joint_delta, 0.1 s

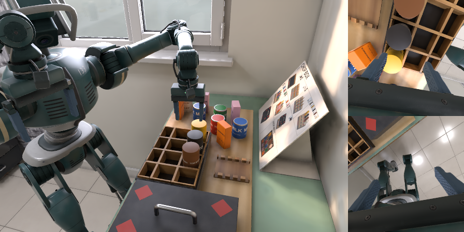R joints 143 44 -102 114 -46 98 -111, 313 -161 342, 0 0 -100, 0 -100 0, 110. L joints 120 57 -113 113 -75 85 -11, 416 250 172, 2 -1 -100, -90 -44 -1, 73. Torso joints 352. Base. Camera 832 -353 638, -53 66 -53, 80 60 -5

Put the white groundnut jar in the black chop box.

R500499500500500500501500 L530629491566481550359500 B500500500
